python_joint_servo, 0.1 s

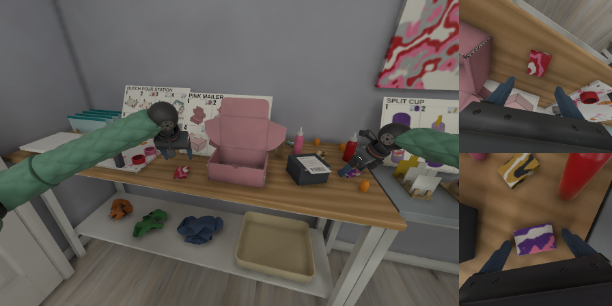R joints 97 53 -99 95 91 -60 5, 904 -300 17, 36 26 -90, 59 -80 0, 102. L joints 65 63 -51 122 63 -98 -116, 727 370 90, 44 11 -89, -26 97 0, 81. Torso joints 480. Base. Camera 150 23 448, 86 22 -47, 24 -97 0
right.servo_j([1.685, 0.930, -1.728, 1.655, 1.582, -1.039, 0.095])
right.gripper.move(0.102)
left.servo_j([1.129, 1.098, -0.890, 2.129, 1.100, -1.715, -2.032])
left.gripper.move(0.081)
torso.move(0.480)
base.move(0.000, 0.000, 0.000)

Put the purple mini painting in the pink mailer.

right.servo_j([1.685, 0.929, -1.727, 1.654, 1.583, -1.041, 0.094])
right.gripper.move(0.062)
